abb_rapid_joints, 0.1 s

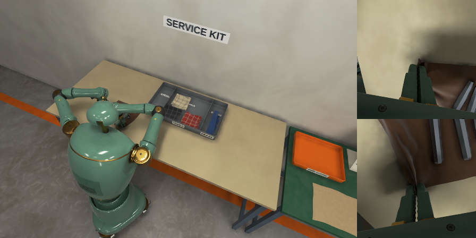R joints 120 0 -89 111 133 -110 -106, 381 61 29, 8 -4 -100, 95 -30 9, 5. L joints 117 58 -89 128 155 -128 9, 402 249 33, -22 8 -97, 92 -30 -24, 2. Torso joints 150. Base. Camera -352 -580 1287, 60 17 -78, 36 -93 7
T_ROB_R: MoveAbsJ [120.1,-0.4,-89.0,110.9,133.0,-110.2,-105.9], vmax, fine, tool0;
T_ROB_R: g_MoveTo 5.1;
T_ROB_L: MoveAbsJ [117.2,58.3,-89.2,127.7,154.8,-128.0,8.9], vmax, fine, tool0;
T_ROB_L: g_MoveTo 2.3;
Set_torso [149.6];
Set_base [0.0,0.0,0.0];

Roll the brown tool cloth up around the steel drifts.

T_ROB_R: MoveAbsJ [119.5,1.0,-87.1,108.0,135.7,-111.9,-111.1], vmax, fine, tool0;
T_ROB_R: g_MoveTo 6.5;
T_ROB_L: MoveAbsJ [119.0,58.5,-88.5,126.6,155.3,-127.9,10.0], vmax, fine, tool0;
T_ROB_L: g_MoveTo 0.0;
Set_base [0.0,0.2,0.0];
